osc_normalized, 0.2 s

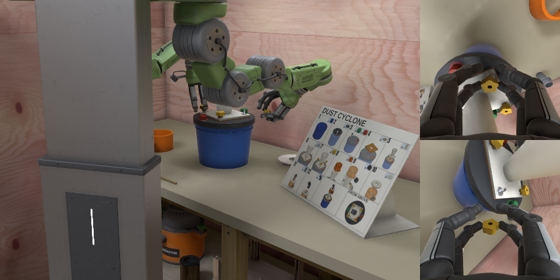R 626 -283 202, 15 76 -63, 58 45 68, 21, tips 19 -19 146, 18 18 146, -18 22 147, -18 -21 147. L 605 -37 214, 8 -12 -99, 91 40 3, 22, tips 18 19 147, 18 -19 147, -18 -20 146, -18 20 147. Base. Camera -1178 -579 594, 93 26 -27, 27 -96 0

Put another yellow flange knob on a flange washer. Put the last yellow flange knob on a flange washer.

[0.012, 0.091, 0.086, 0.250, 0.214, -0.198, 0.66, 0.000, 0.000, 0.000, 0.000, 0.000, 0.000, 0.000, -0.006, -0.001, 0.000, 0.000, 0.000, 0.000, 0.000, 0.000, 0.000, 0.000, 0.000, 0.64, 0.000, 0.000, 0.000, 0.000, 0.000, 0.000, 0.000, 0.000, 0.000, 0.000, 0.000, 0.000, 0.000, 0.000, 0.000]
